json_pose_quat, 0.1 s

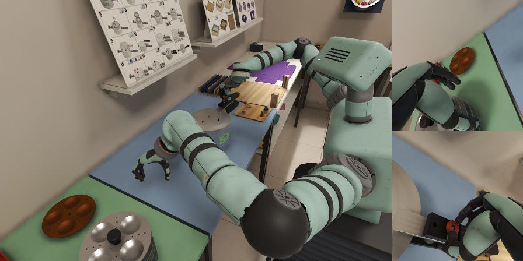R 603 -232 165, 0 0 -100, 87 -49 0, 8, tips 15 24 91, 15 52 91, 5 37 56. L 542 384 217, 0 1 -100, -91 -41 0, 59, tips 12 -4 104, 18 -75 105, 3 -76 105. Base. Camera 180 709 685, 45 -70 -56, -86 -51 -5
{"right": {"position": [0.603, -0.232, 0.165], "rotation": [0.001, -0.863, -0.506, -0.002], "gripper": 0.008, "thumb": [0.015, 0.024, 0.091], "index": [0.015, 0.052, 0.091], "middle": [0.005, 0.037, 0.056]}, "left": {"position": [0.542, 0.384, 0.217], "rotation": [0.003, -0.841, 0.541, 0.001], "gripper": 0.059, "thumb": [0.012, -0.004, 0.104], "index": [0.018, -0.075, 0.105], "middle": [0.003, -0.076, 0.105]}, "base": [0.000, 0.000, 0.000]}

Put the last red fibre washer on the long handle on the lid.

{"right": {"position": [0.603, -0.233, 0.164], "gripper": 0.004, "thumb": [0.015, 0.026, 0.090], "index": [0.016, 0.050, 0.091], "middle": [0.005, 0.037, 0.057]}, "left": {"thumb": [0.012, -0.003, 0.104], "index": [0.018, -0.076, 0.105]}}
